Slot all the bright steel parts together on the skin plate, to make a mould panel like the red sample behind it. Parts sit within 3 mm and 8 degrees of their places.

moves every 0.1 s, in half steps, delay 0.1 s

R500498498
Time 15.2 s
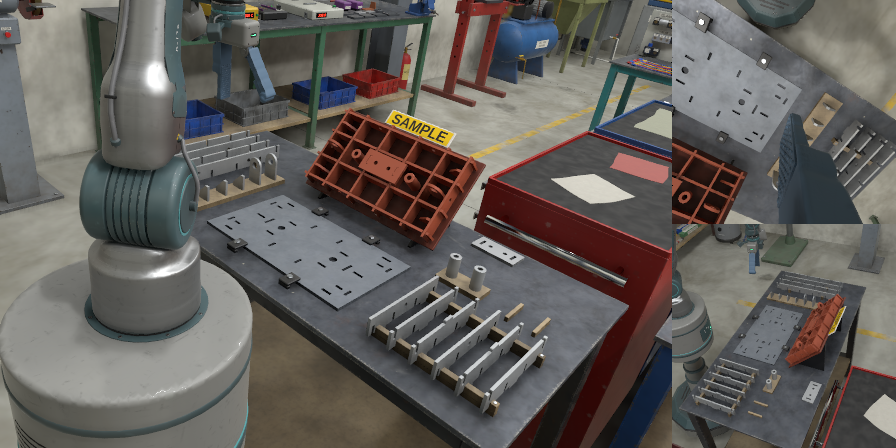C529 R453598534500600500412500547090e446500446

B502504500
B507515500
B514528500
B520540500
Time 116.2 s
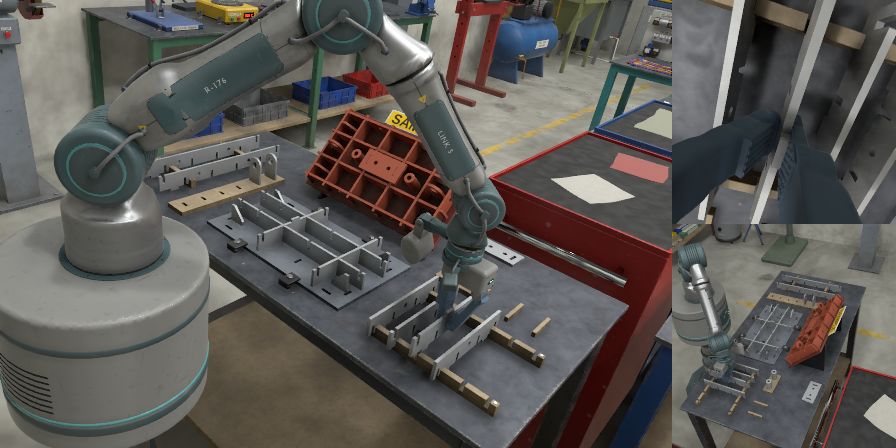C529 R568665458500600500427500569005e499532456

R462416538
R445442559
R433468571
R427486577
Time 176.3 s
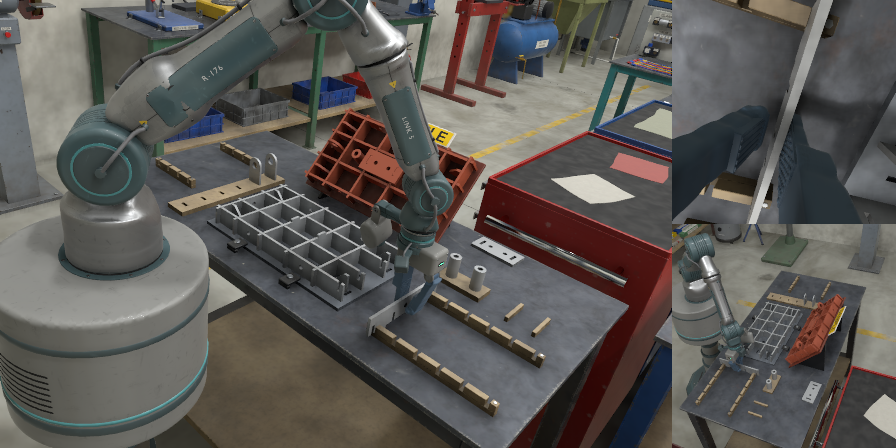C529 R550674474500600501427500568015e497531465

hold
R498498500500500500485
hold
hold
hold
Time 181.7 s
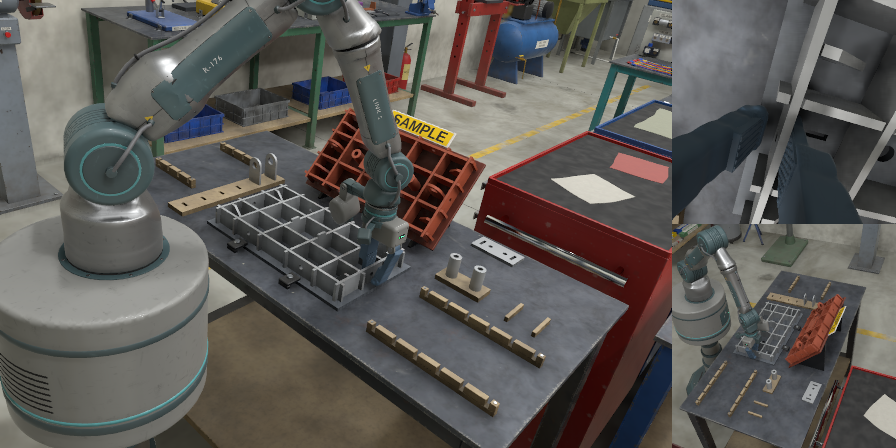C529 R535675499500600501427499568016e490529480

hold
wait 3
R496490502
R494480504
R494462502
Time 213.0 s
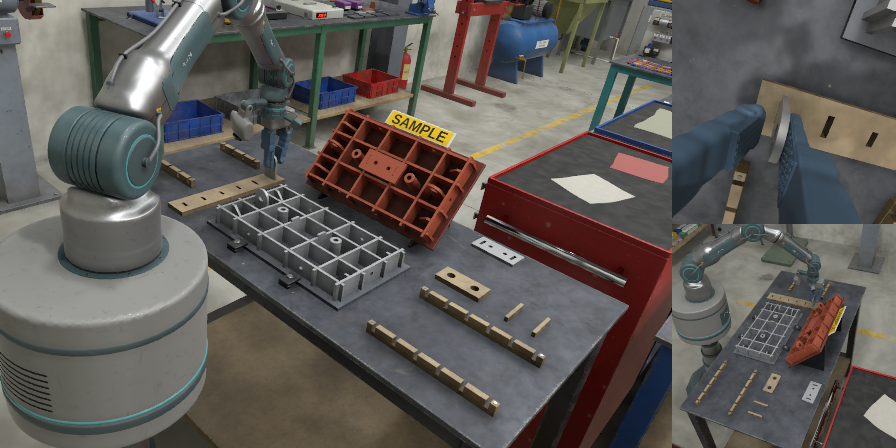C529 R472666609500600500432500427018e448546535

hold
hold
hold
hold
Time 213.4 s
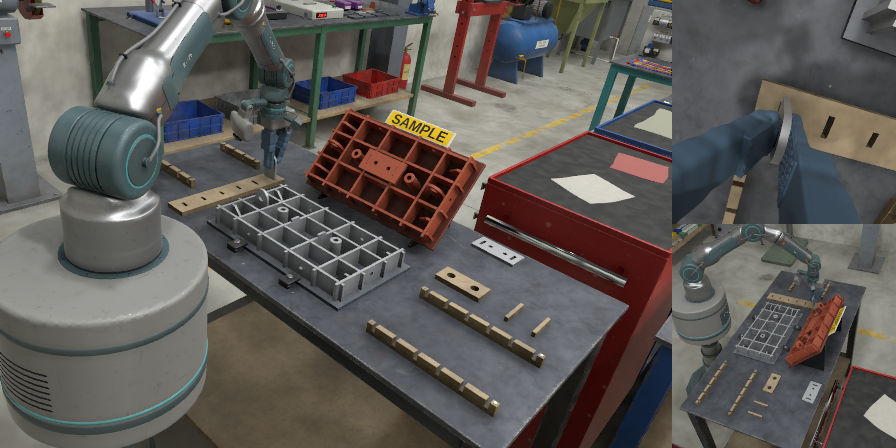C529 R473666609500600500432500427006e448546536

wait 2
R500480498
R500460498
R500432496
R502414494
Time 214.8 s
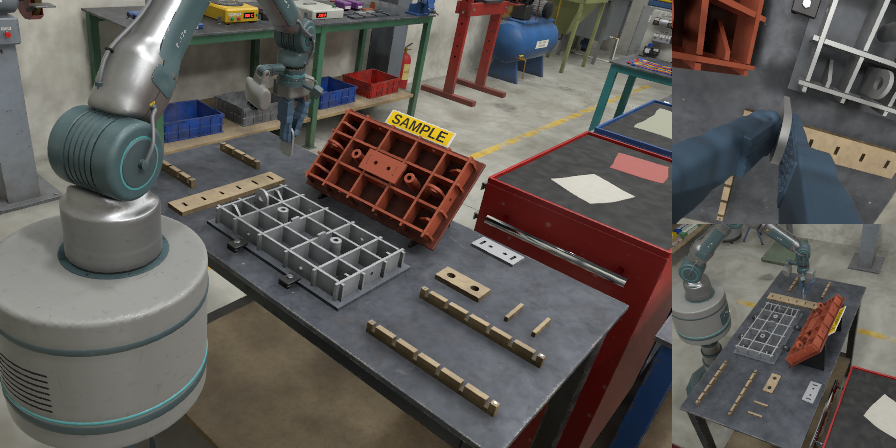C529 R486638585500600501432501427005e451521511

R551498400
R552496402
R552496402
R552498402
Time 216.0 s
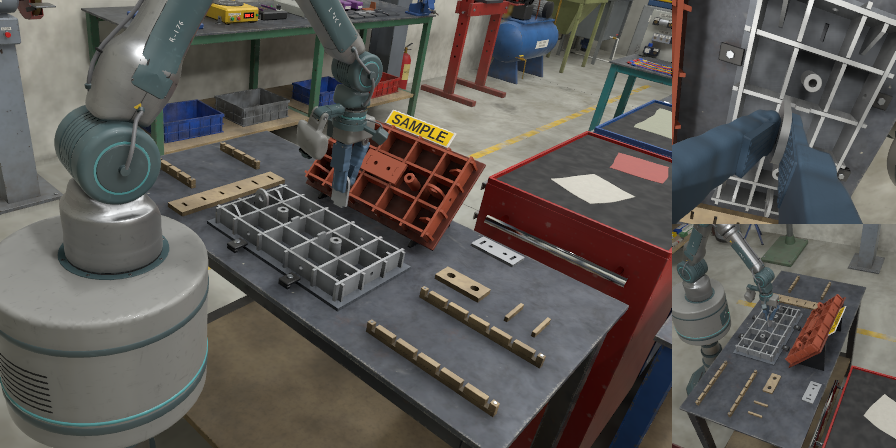C529 R519639522500600501432501427005e463510480

R546518412
R539538424
R524562449
R513574471
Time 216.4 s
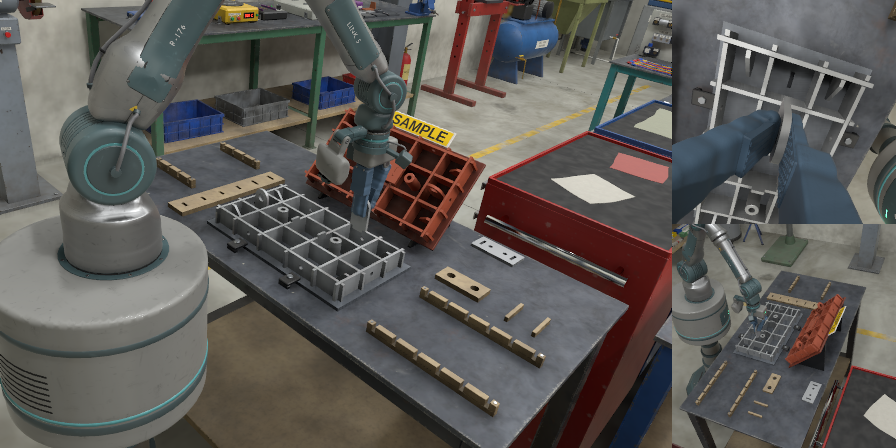C529 R528645505500600501432500427005e471513476

R504576490
R500568498
R498550498
R496532498
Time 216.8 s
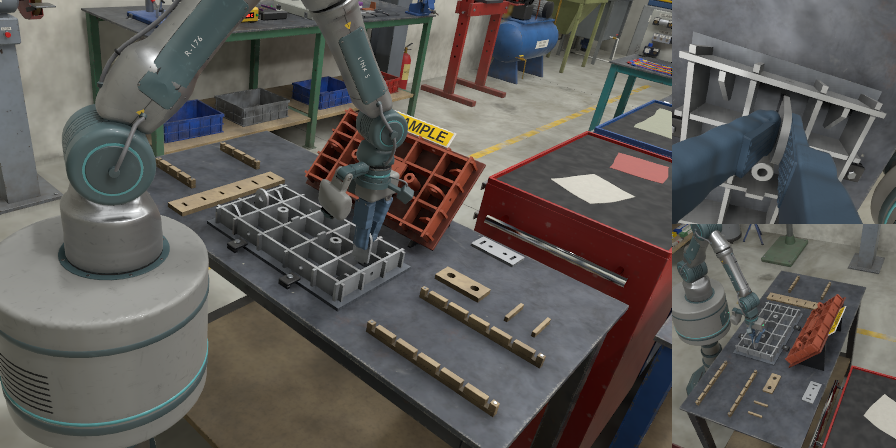C529 R529661503500600500432500427005e480520480

R496512498
R496502500
hold
hold
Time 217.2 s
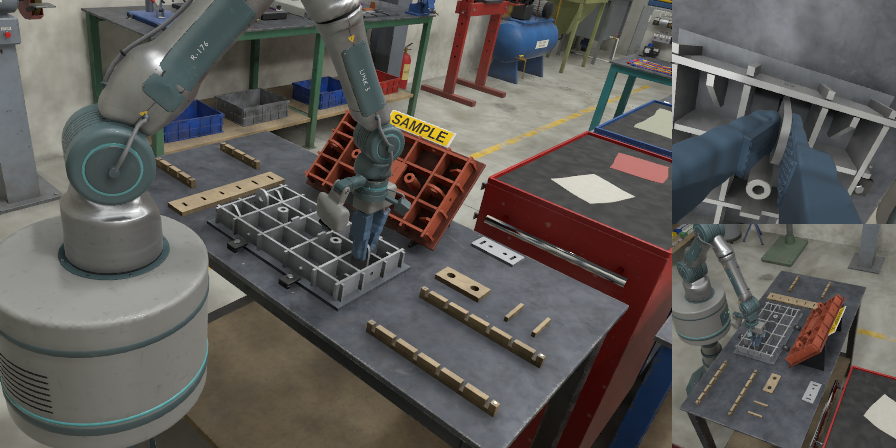C529 R529664503500600500432500427005e481521480

hold
hold
hold
R496496500
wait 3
R498500500
R500502502
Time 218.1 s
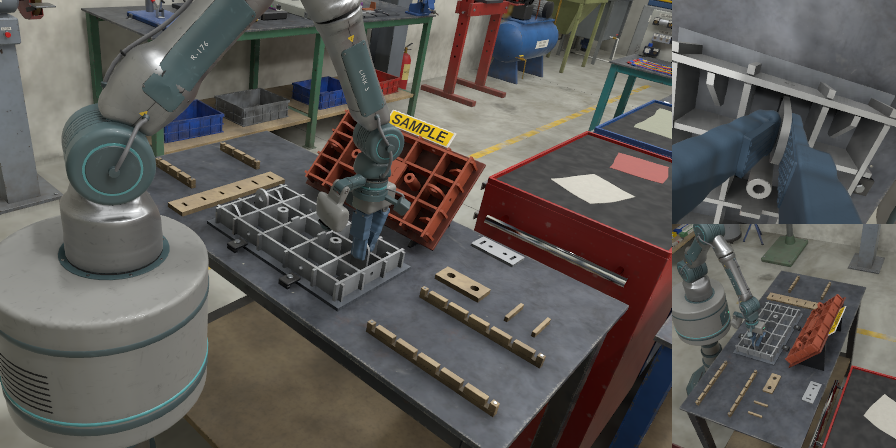C529 R529664503500600500432500427005e481521480

R500502500
R498502500
R498502498
R498504500
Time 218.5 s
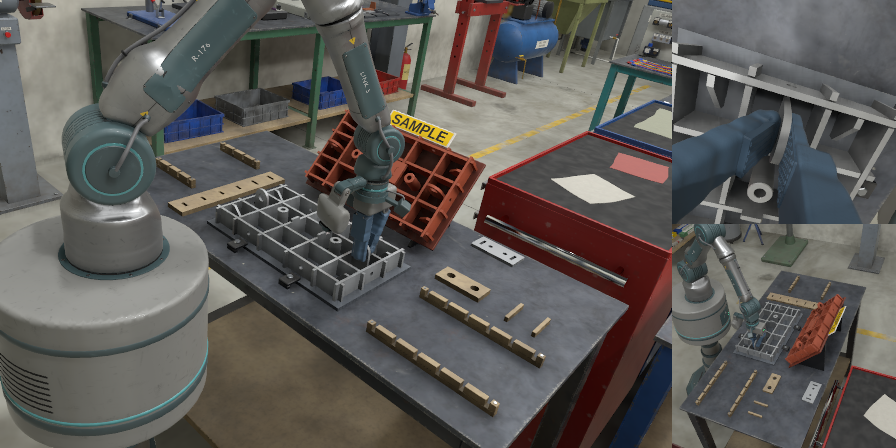C529 R529665503500600500432500427005e482522481

R498506500
R496506500
R496508500
R496508500
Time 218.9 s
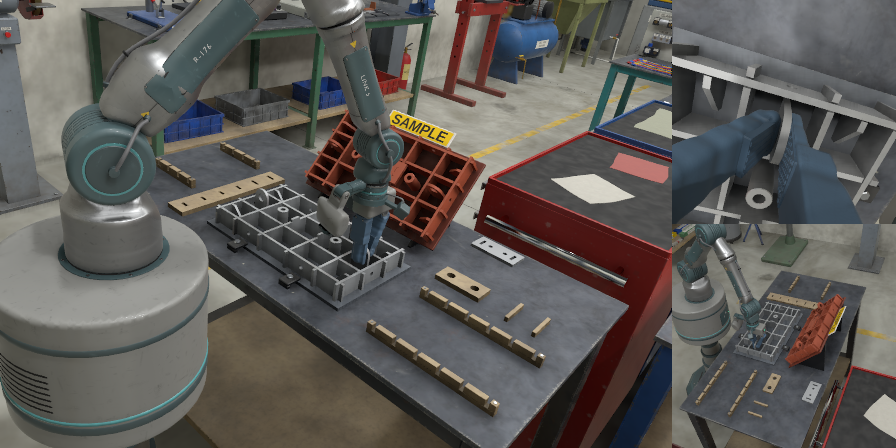C529 R529667503500600500432500427005e483523481

hold
R498502500
hold
hold
R498504500502500500510
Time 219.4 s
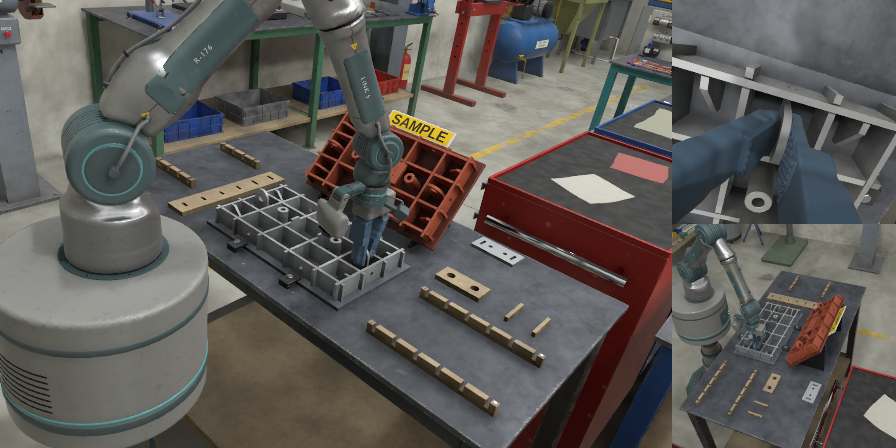C529 R529668503500600500432500427005e483523482

R498504500502500500509
hold
hold
R496496498500500500500
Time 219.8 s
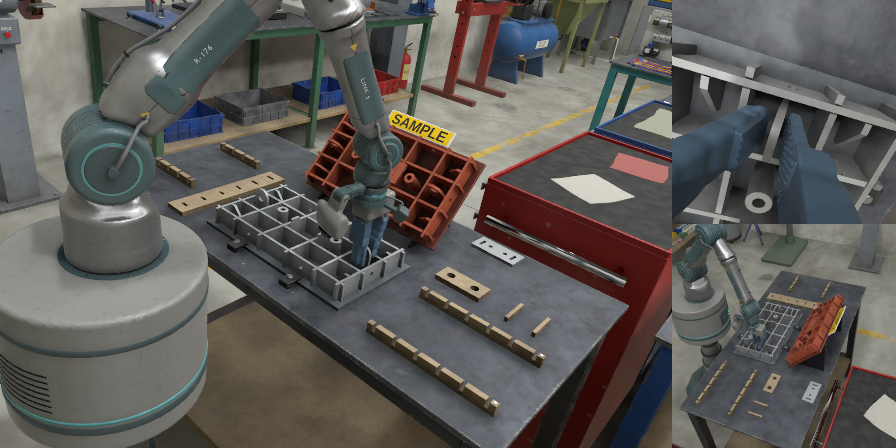C529 R530669503500600501432500427015e484524482

hold
hold
hold
R496490496
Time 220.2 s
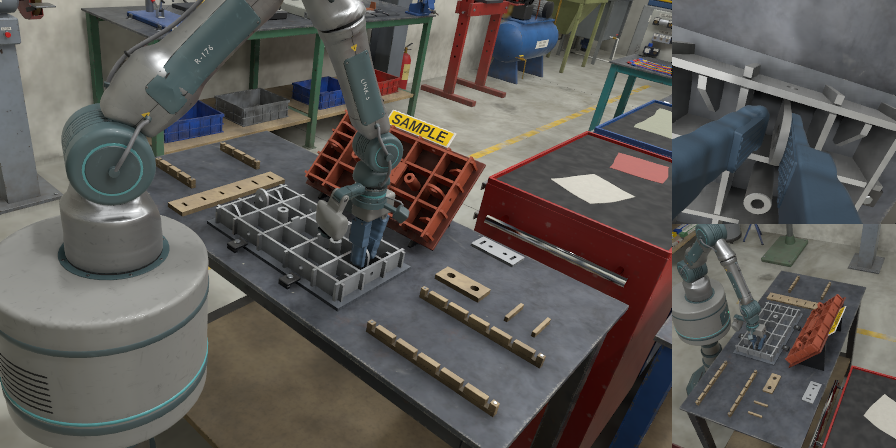C529 R529668503500600500432500427015e484523482

R494482494
R494470494
R496460498
R498448498
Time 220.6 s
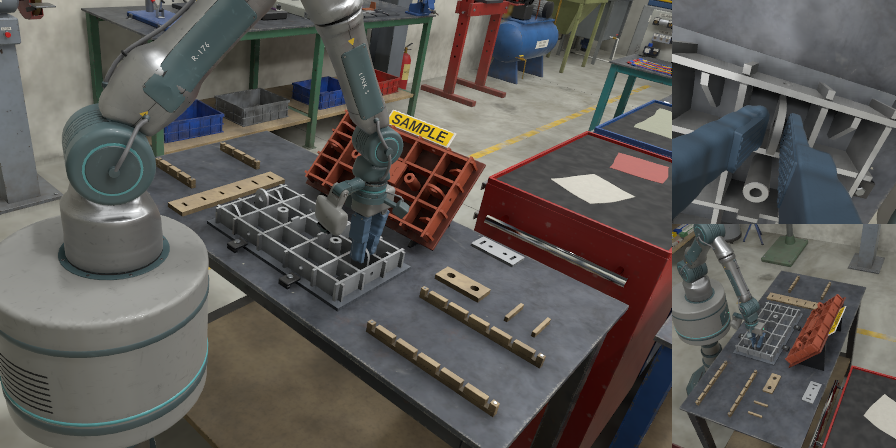C529 R529663502500600501432500427015e480520480

R498442500
R498448498
R498460500
R500476500
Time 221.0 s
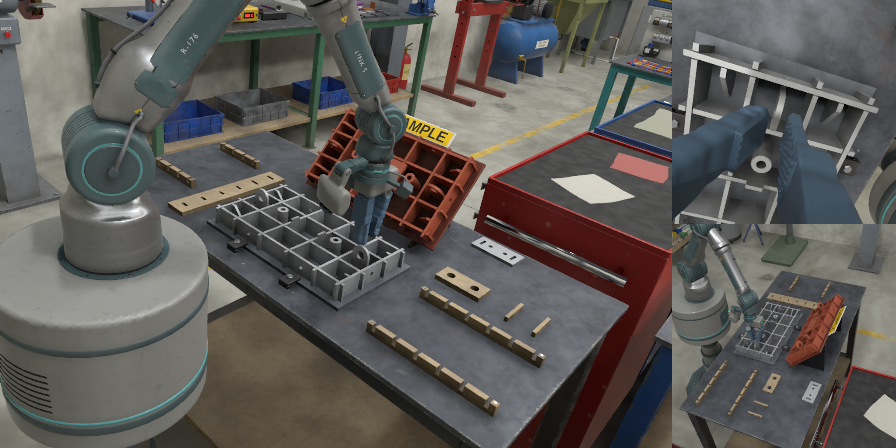C529 R529653502500600501432501427015e474515477

hold
hold
hold
R496498498 B500497500
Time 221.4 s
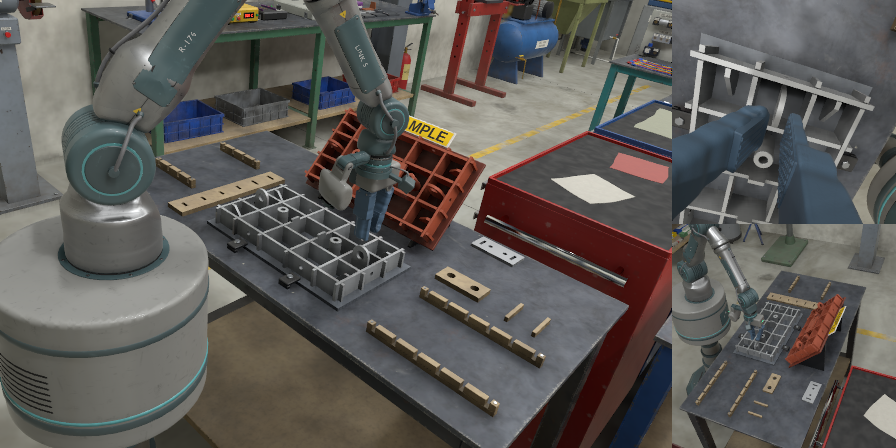C529 R529652502500600501432500427015e474515477

B499489500
B497476500
B495464501
B494453501
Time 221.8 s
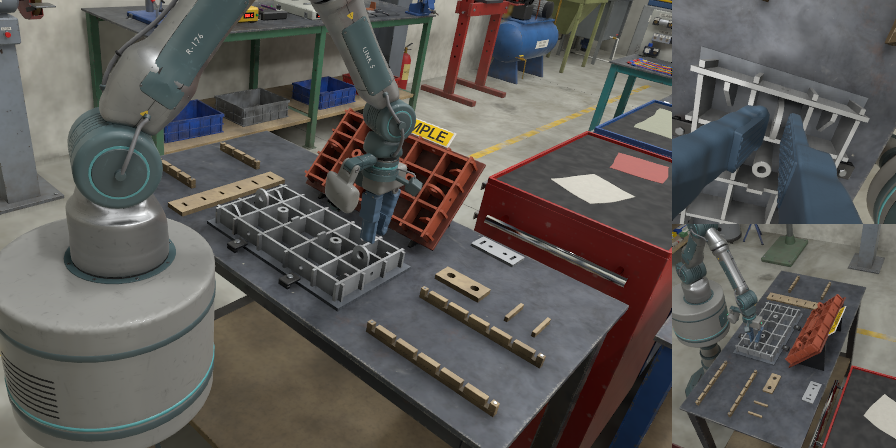C529 R536652497500600500432500427015e481514471

B493445501
B492438501
B492435501
B492435501
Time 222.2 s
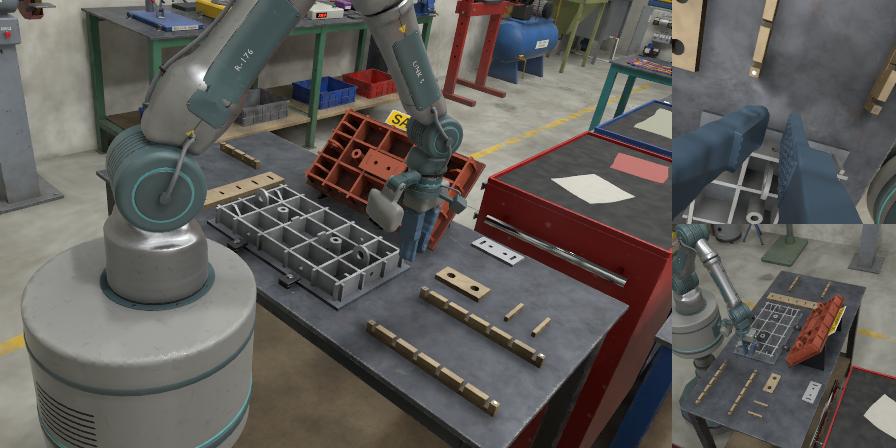C529 R557652483500600500432500427015e502514457

B492438501
B493442501
B494450500
B495460500
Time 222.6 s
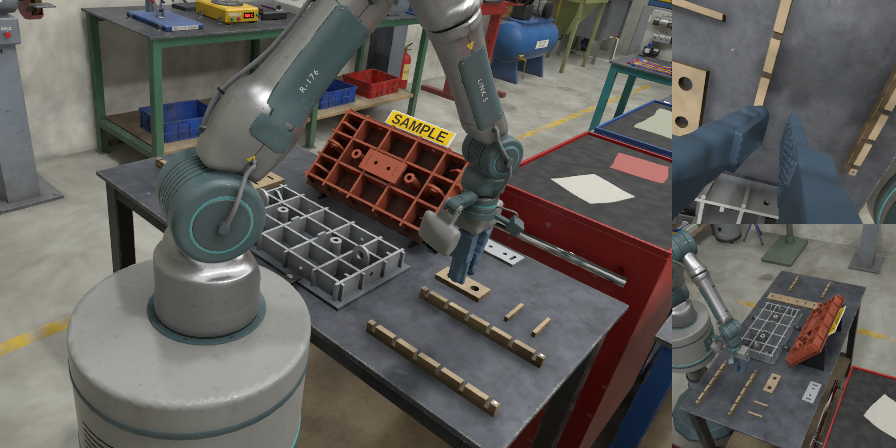C529 R577652469500600501432500427015e521514443

B496472500
B498484500
hold
hold
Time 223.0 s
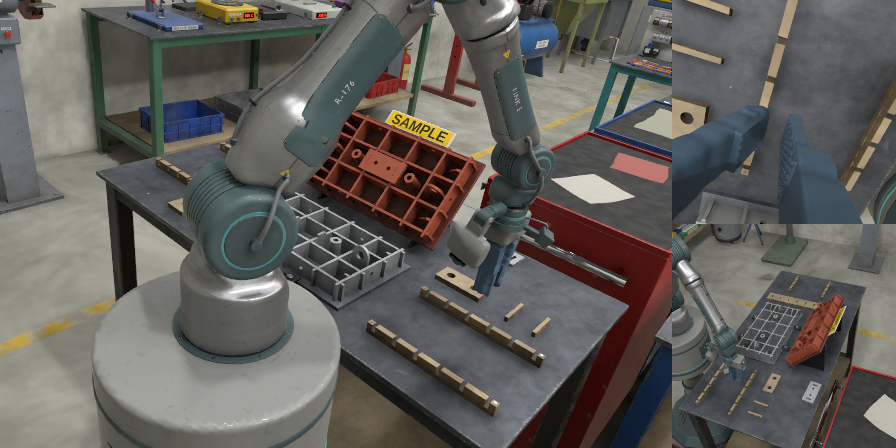C529 R583652464500600501432500427015e528514438

hold
hold
hold
hold
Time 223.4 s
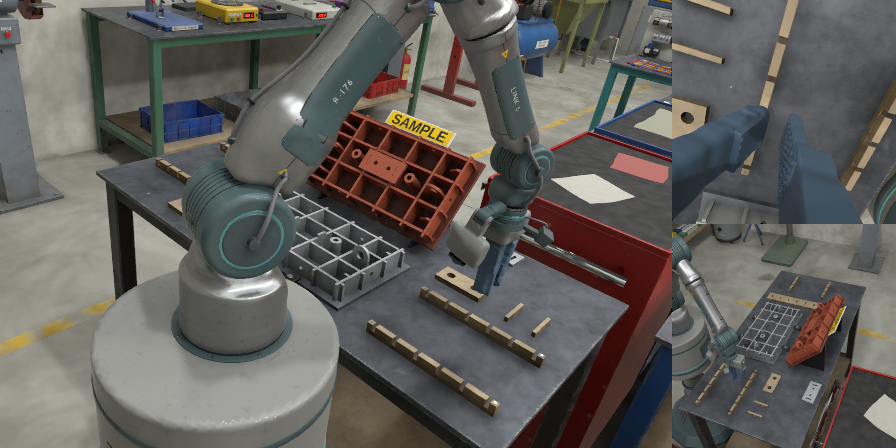C529 R583652464500600501432500427015e528514438

hold
R507502526500500500505
R519506555498500500514
R528512583498502502500
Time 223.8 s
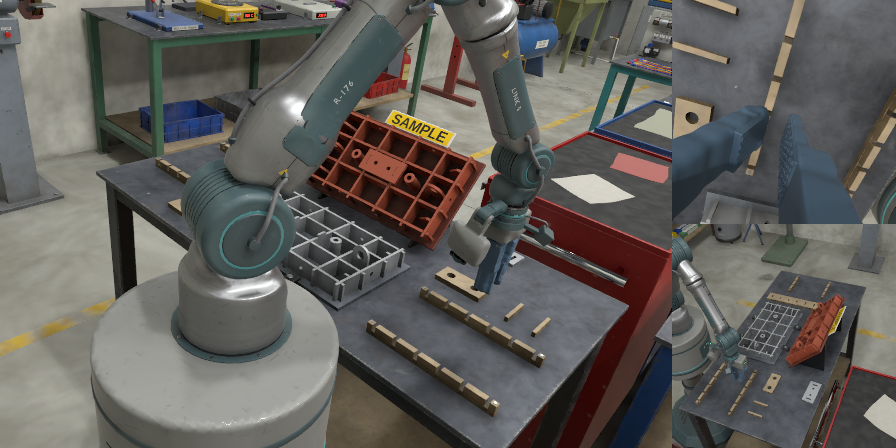C529 R585653470500600500432500427016e530517442

R532514597498502502521
R535516603498502502500
R535516603498502502509
R535514603
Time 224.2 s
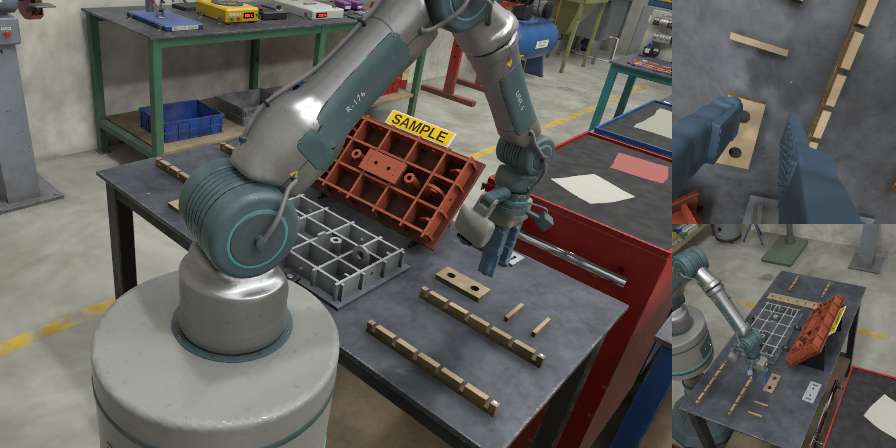C529 R593656491497600497431496428046e537527454

R535514603498500500509
R535514603498500500500
R537516602500502502508
R537516602500502502500
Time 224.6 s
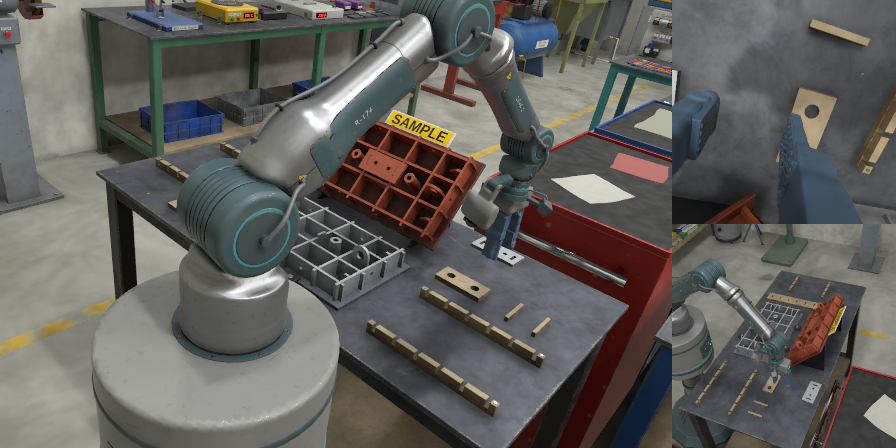C529 R601660513495600495430493428062e542542467

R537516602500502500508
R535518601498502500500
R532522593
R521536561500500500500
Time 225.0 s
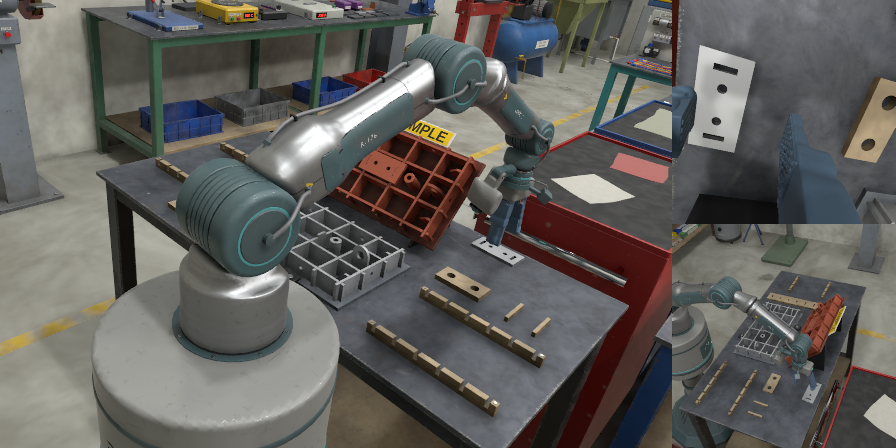C529 R609664534494600493430491429070e547566479

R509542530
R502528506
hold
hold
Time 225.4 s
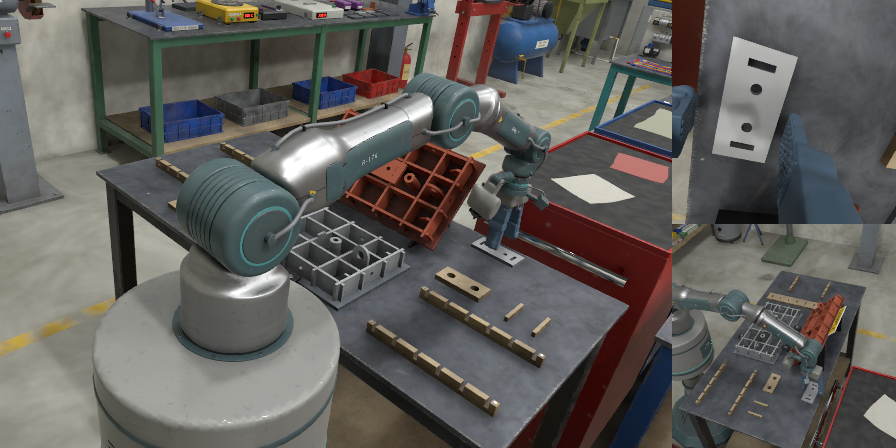C529 R611671538494600493430491429070e548575481

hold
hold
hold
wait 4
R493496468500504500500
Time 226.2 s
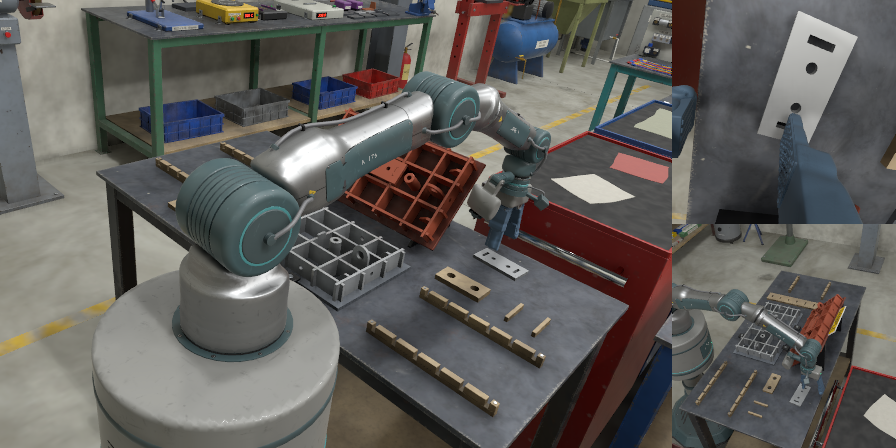C529 R611670538494600494430491429070e548575481

R489496440500506500500
R489492430502506500500
R489498442502506500500
R492512466
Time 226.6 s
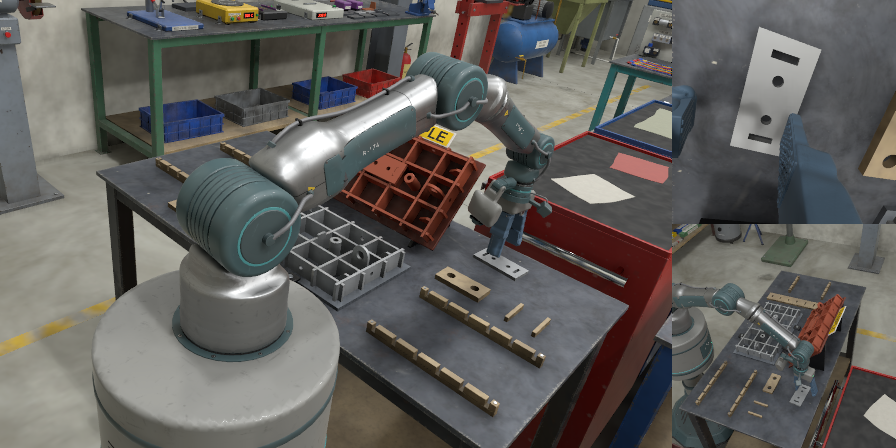C529 R609670527494600495427492432070e548562475

R495526488
R500532502
R502528504
R500514502
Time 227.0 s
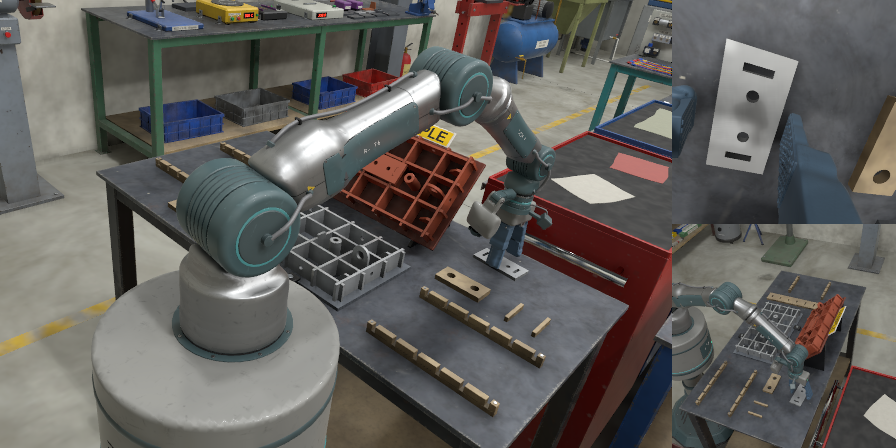C529 R609676525493600495426491433070e550566476

hold
R496498498500500500460
R496498498500500500460
R498498498500500500460
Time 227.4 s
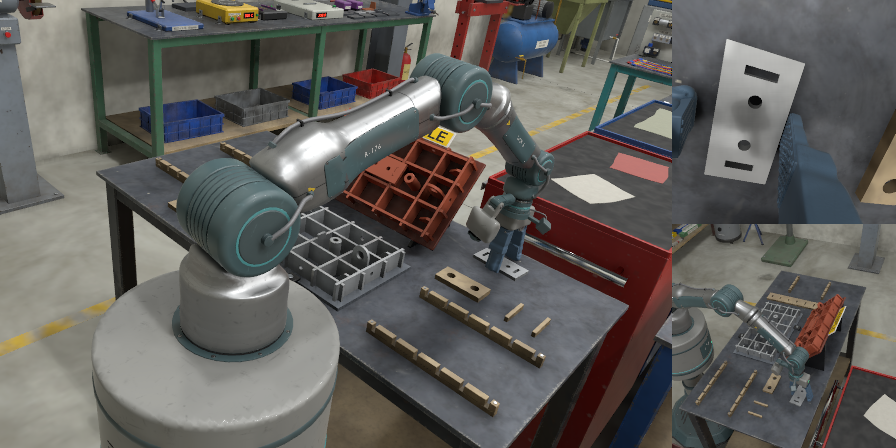C529 R609677525493600494426491433059e550566476

R496498498500500500460
R496498498500500500490
R496498498500500500490
R498498498500500500490
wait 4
R496482500
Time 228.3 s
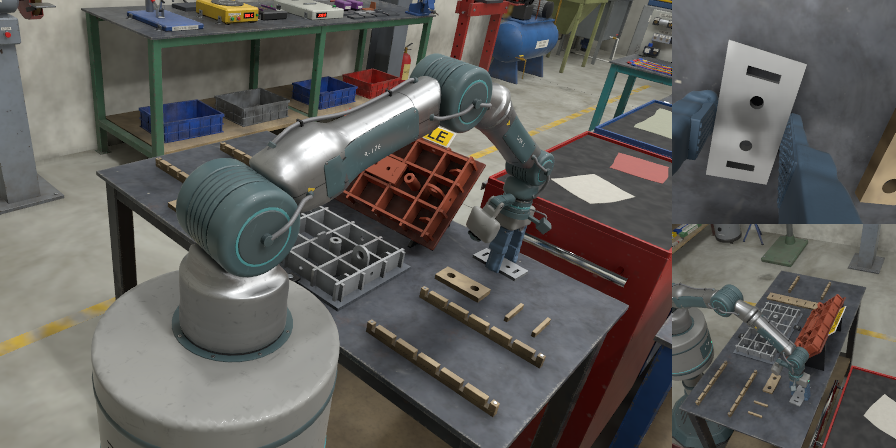C529 R610677525493600494427491433055e550566476

R496462500
R498432500
R494410492
R479402477
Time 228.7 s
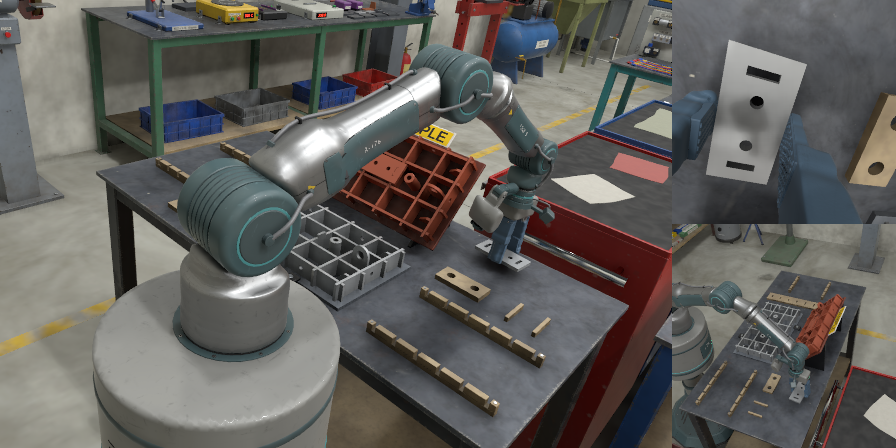C529 R609666525493600494426491433055e548559474

R460412458
R443440437500498500500
R430468423
R424488419498498502500
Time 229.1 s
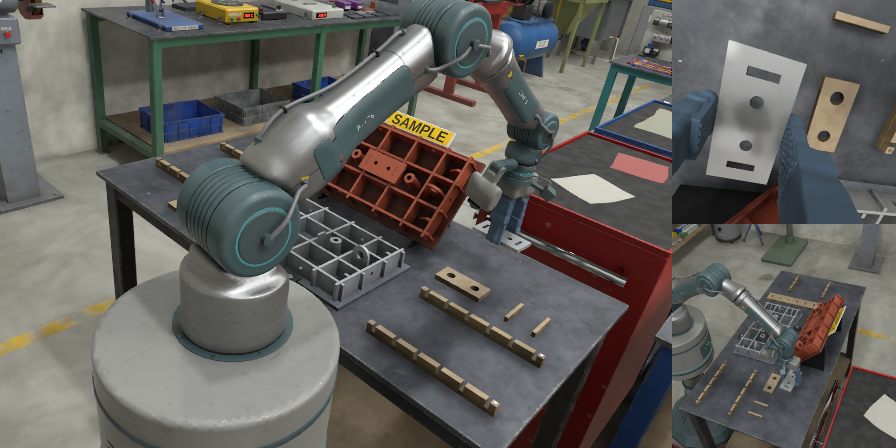C529 R598654513494600495427492432055e540539466

R422492421498496500500
R413494432
R401494446500498500500
R394494469500498502500
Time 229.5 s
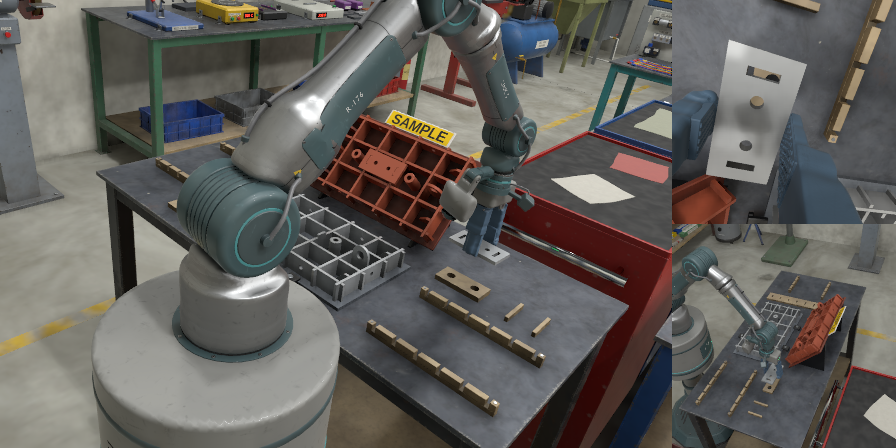C529 R580654498494600494428492431055e530525458

R391496487
R390496503498498500500
R390496513500496500500
R391494525
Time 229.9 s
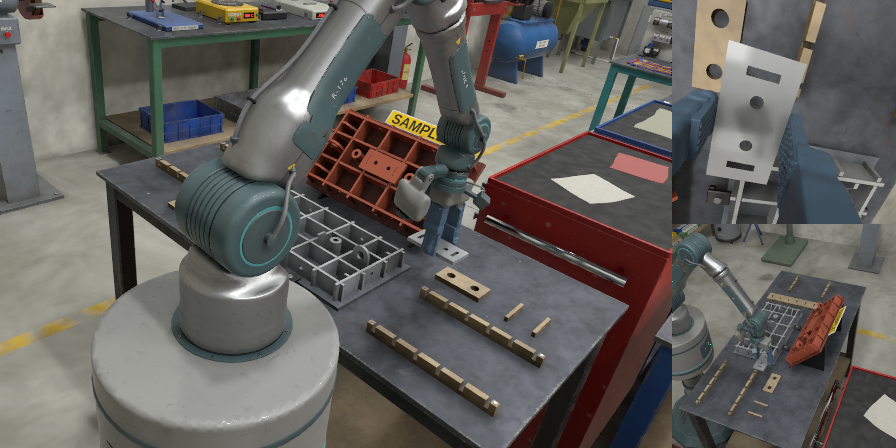C529 R558654498494600494430492429055e518517458

R393494533
R396496539500498502500
R396496543
R398496547
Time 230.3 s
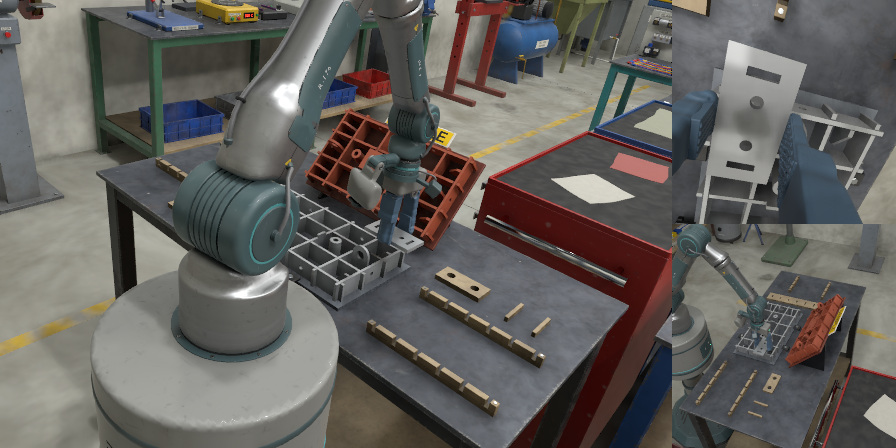C529 R536654506494600493431491429055e507514462

R398496549
R400496549
R400494549502498500500
R400494549
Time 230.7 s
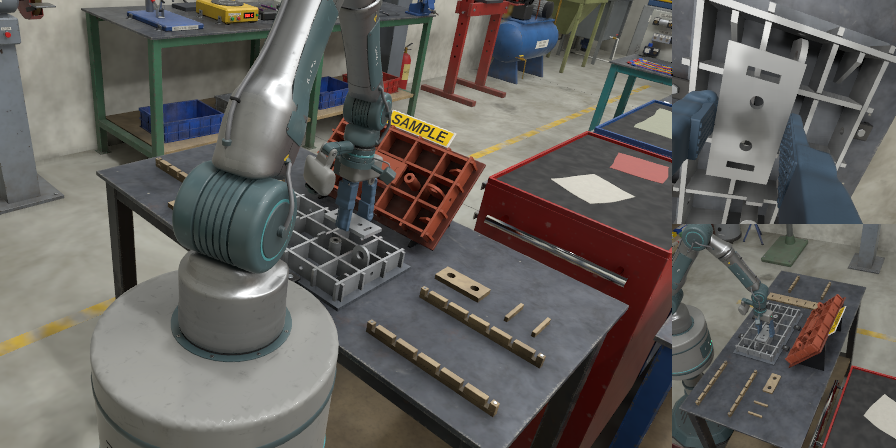C529 R515654516495600493431491428055e497514467

R402498547502498502500
R420514538
R443530527
R471534515
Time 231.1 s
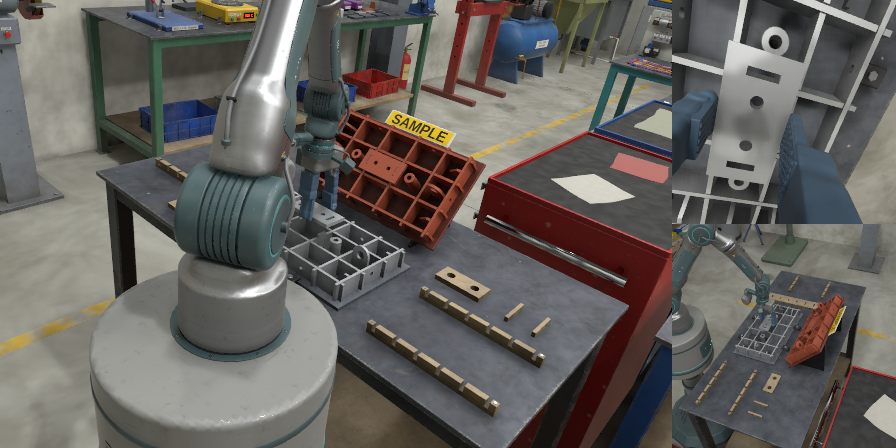C529 R497657524494600493432491427055e489517473

R490524506
R500510500
hold
hold
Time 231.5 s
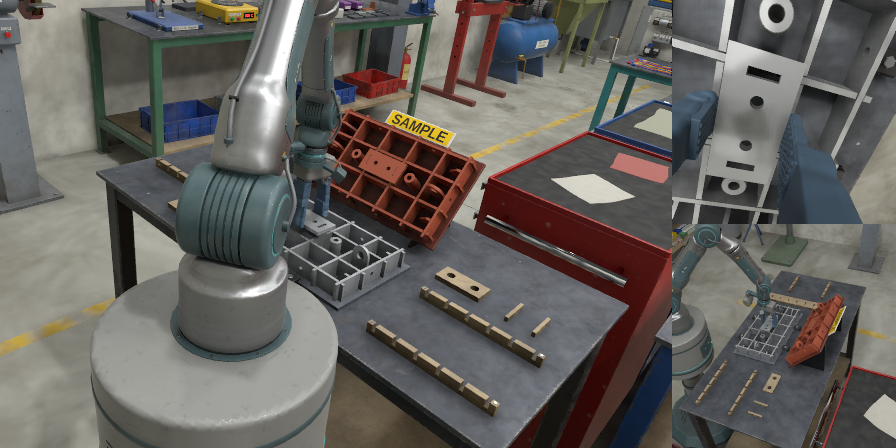C529 R496661525494600494432491427055e489519476

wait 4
R504496498
hold
hold
R500496498
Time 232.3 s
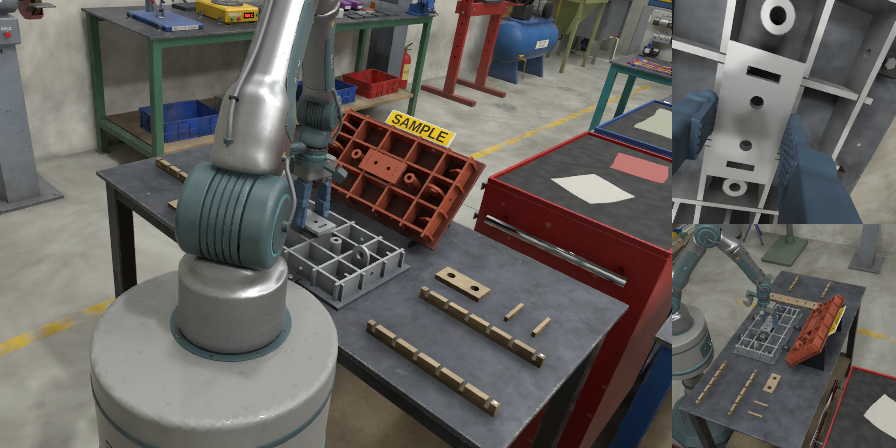C529 R497662525494600494432491427055e489519476

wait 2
R500498498
R500502498
R500504498502498498500
R500504498
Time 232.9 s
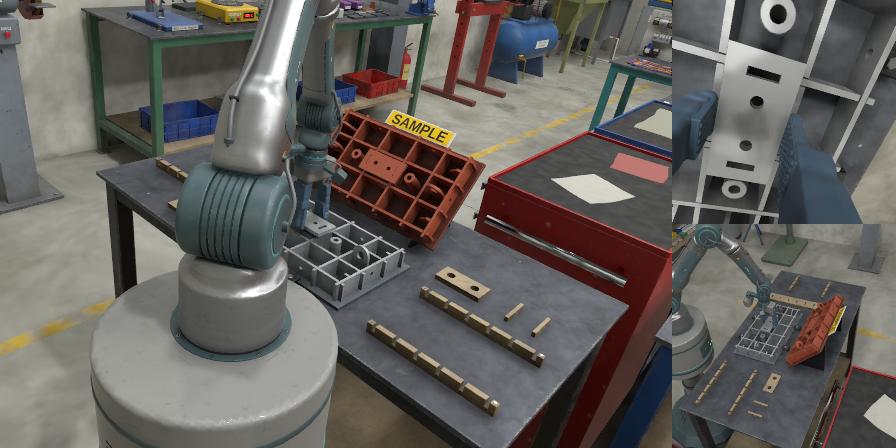C529 R497663525494600494432491427055e489520477

R500504498
R502504498500500500500
R502504498
R502506498
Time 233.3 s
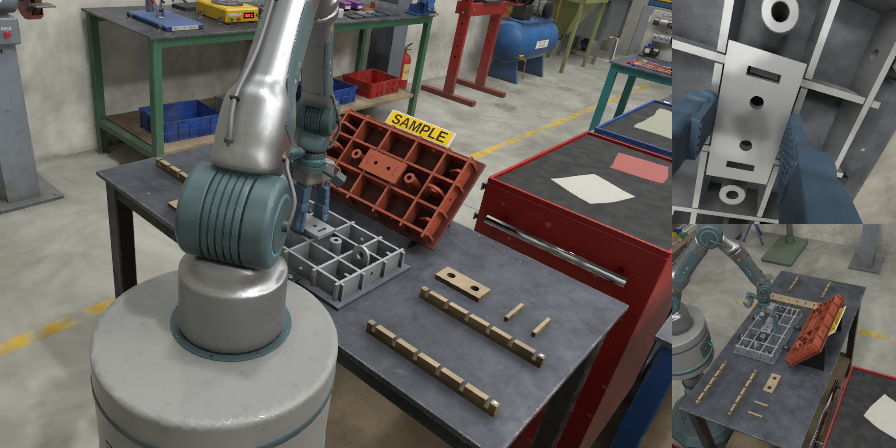C529 R497665525494600494432491427055e489521479

R500506498
R500506498
R500502496
hold
hold
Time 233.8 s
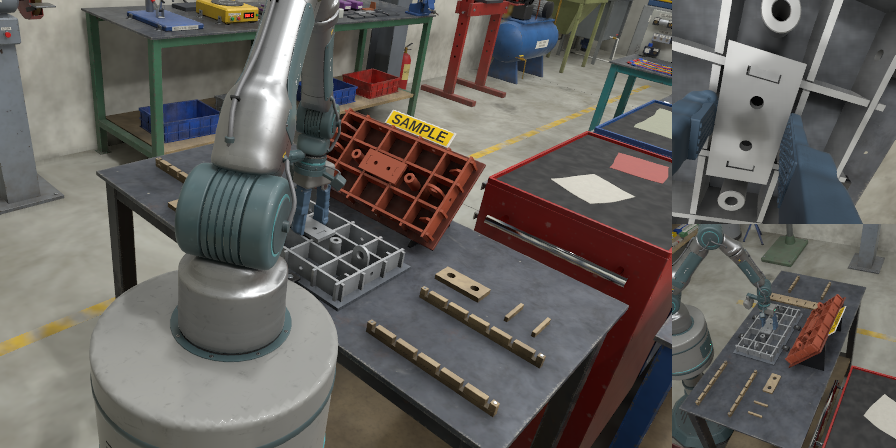C529 R497666525494600494432492427055e489522479

R500504496500500500510
R500504496500500500507
hold
hold
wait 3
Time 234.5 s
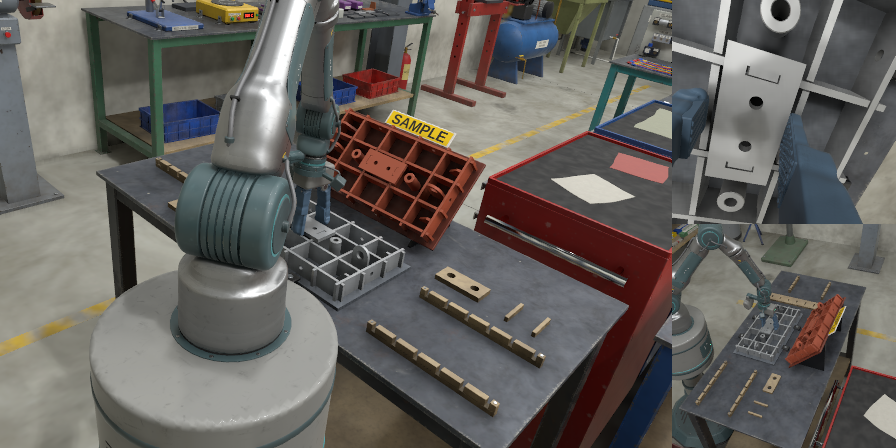C529 R497666525494600494432492427062e489522480

hold
R498496496
R498484494
R498462494
R500440494500500500503
R501422488
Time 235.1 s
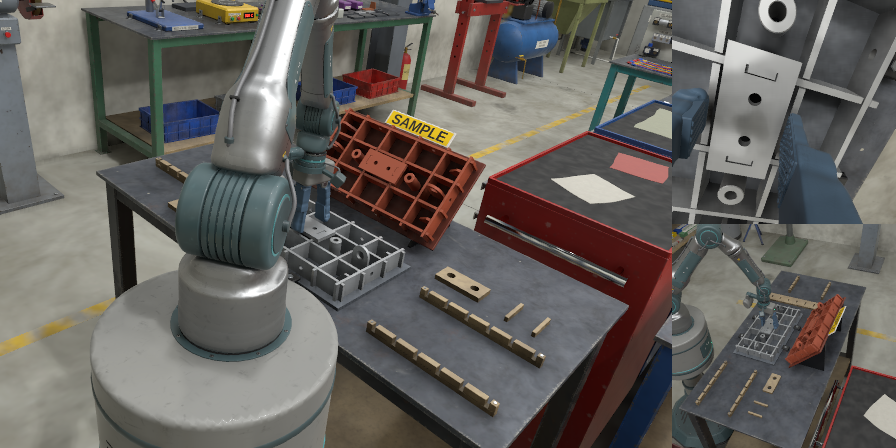C529 R496661525494600494432492427062e488518475

R507414476500500500510
R512416453
R517424435500500500510
R521428425
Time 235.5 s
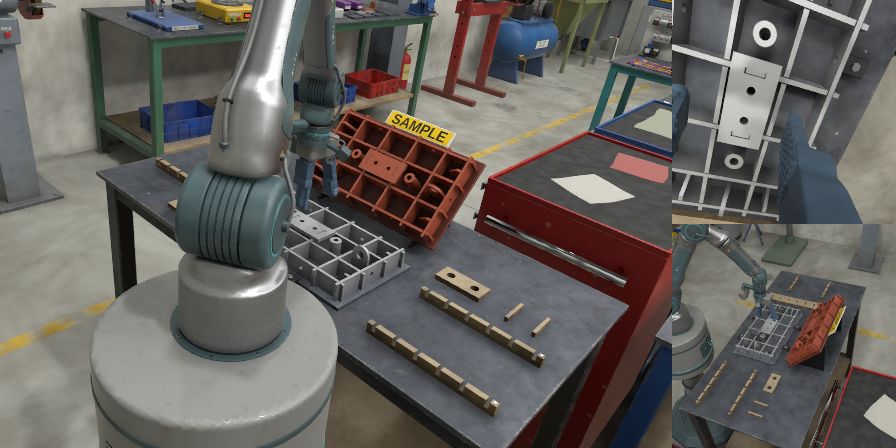C529 R498644518494600494432492427079e486507458

R521434425498500500506
R517444437
R514458451
R507478472
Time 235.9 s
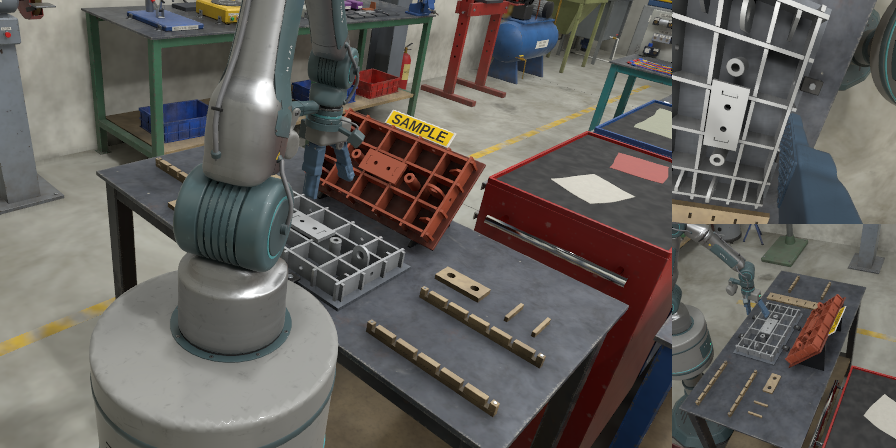C529 R502631504494600495432492427090e485501442

R502492490
hold
hold
hold
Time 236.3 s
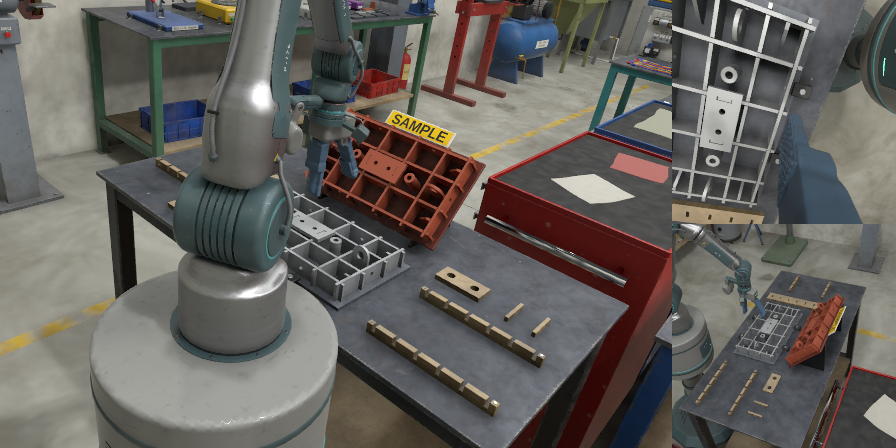C529 R502630502494600494432492427090e484500441

hold
hold
hold
hold
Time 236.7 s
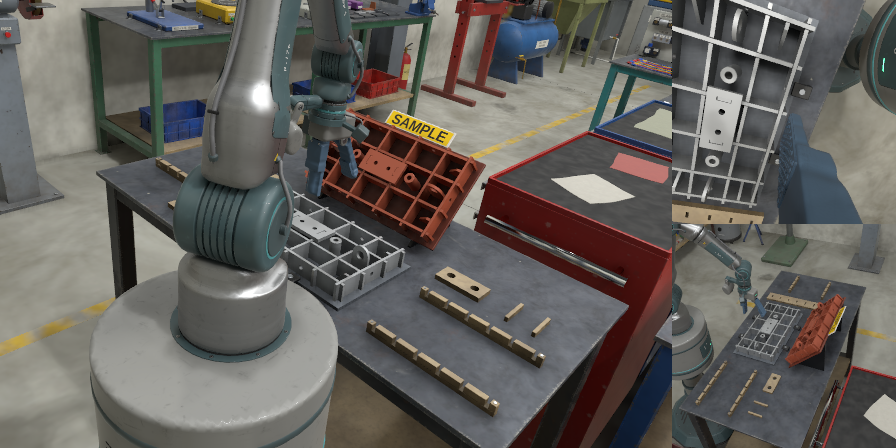C529 R502630502494600494432492427090e484500441

hold
hold
hold
hold
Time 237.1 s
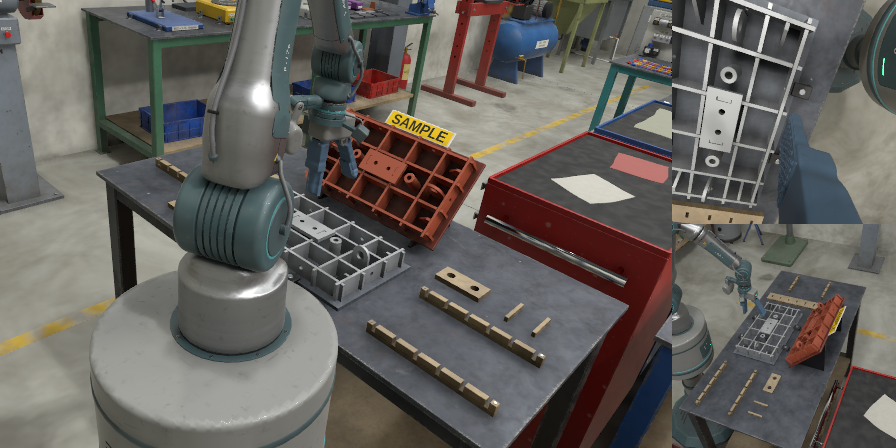C529 R502630502494600494432492427090e484500441

done
